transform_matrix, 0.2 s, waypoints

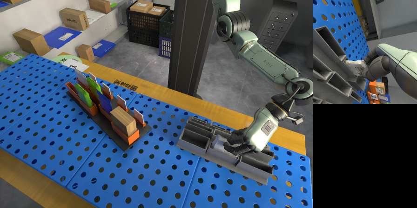R 675 266 201, -9 -56 -82, 99 -15 0, 9, tips 20 42 148, 31 70 150, 9 70 150, -13 48 78. Camera 1048 94 774, -62 -18 -76, -29 96 1
matrix: 0.126 0.988 -0.089 0.675 0.813 -0.154 -0.562 0.266 -0.569 -0.002 -0.822 0.201; gripper: 0.009; thumb: 0.020 0.042 0.148; index: 0.031 0.070 0.150; middle: 0.009 0.070 0.150; ring: -0.013 0.048 0.078

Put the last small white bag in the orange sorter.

matrix: 0.126 0.988 -0.089 0.675 0.813 -0.154 -0.562 0.266 -0.569 -0.002 -0.822 0.204; gripper: 0.000; thumb: 0.023 0.067 0.139; index: 0.029 0.060 0.146; middle: 0.007 0.059 0.145; ring: -0.013 0.048 0.074
